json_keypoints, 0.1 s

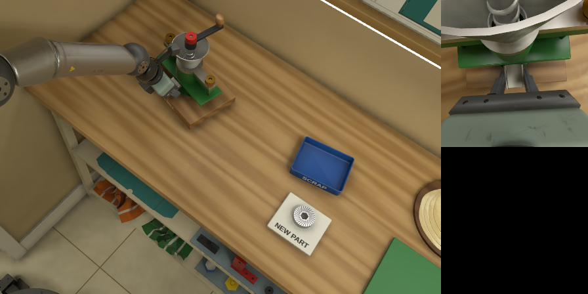R 791 14 56, 47 -12 -87, -24 -97 0, 36. Base. Camera 228 -472 1052, 44 23 -87, 60 -79 10
{"arm": {"points": [734.4, 28.4, 160.5, 797.8, 41.6, 55.6, 784.4, -12.7, 55.6]}, "base": [0.0, 0.0, 0.000]}

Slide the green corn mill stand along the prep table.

{"arm": {"points": [711.3, 28.3, 161.8, 768.2, 23.9, 55.8, 763.0, 4.1, 55.7]}, "base": [0.0, 0.1, 0.000]}
